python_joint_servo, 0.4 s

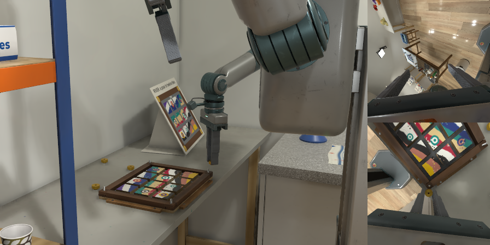R joints 35 84 -70 135 61 -70 -160, 327 -426 68, 0 0 -100, 57 -82 0, 25. L joints 157 16 -135 132 150 -99 75, 273 261 519, -41 65 -64, -1 -70 -71, 128. Torso joints 876. Base. Camera 35 999 539, 26 -94 -23, -96 -27 1
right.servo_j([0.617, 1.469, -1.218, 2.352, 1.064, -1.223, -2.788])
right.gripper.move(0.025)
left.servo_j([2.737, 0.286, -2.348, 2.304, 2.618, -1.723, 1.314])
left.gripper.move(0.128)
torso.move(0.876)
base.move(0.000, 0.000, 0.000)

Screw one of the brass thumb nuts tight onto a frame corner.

right.servo_j([0.724, 1.425, -1.325, 2.326, 1.057, -1.232, -2.769])
right.gripper.move(0.000)
left.servo_j([2.737, 0.286, -2.347, 2.303, 2.619, -1.724, 1.314])
